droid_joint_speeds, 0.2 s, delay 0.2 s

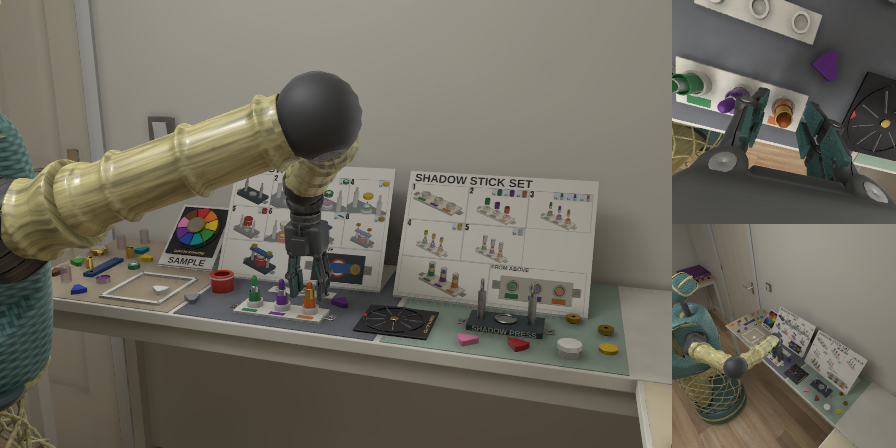R joints 128 54 42 121 -81 -61 31, 644 -269 65, 9 5 -99, 44 -90 -1, 47. Torso joints 575. Base. Camera -273 -1293 584, 67 69 -27, 71 -70 -1

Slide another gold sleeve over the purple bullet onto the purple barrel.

[0.08, 0.00, 0.02, 0.00, 0.09, -0.06, -0.03, 0.71, 0.000, 0.000, 0.000, 0.00]
